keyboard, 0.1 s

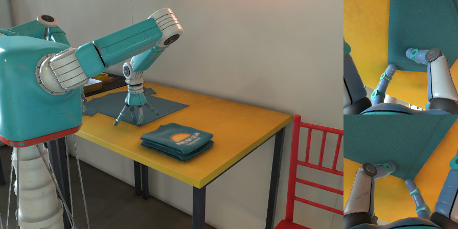R -147 517 1289, 0 100 1, 50 1 -87, 27, tips 0 -21 124, 96 0 109, 0 20 123, -92 0 113. L -432 520 1429, 0 100 1, 74 -1 67, 27, tips 0 21 123, 96 0 109, 0 -20 123, -95 0 110. Base. Camera 534, 0 36 93, 100 1 0

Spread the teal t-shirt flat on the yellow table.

R> f1 w1
